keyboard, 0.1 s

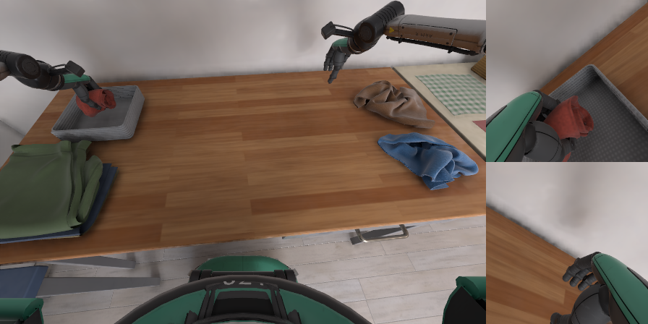R 298 346 592, 1 100 8, 7 -9 99, 50, tips 15 15 125, 21 79 125, 4 79 125, -13 80 122, -28 82 110. L -487 397 488, 0 100 1, 10 1 -100, 12, tips 15 -39 122, 21 -65 125, 4 -67 124, -13 -63 122, -28 -64 109. Base. Head 0 49. Camera 1265, 0 84 55, 100 0 0

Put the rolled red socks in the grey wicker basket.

L> f7 w1 x12
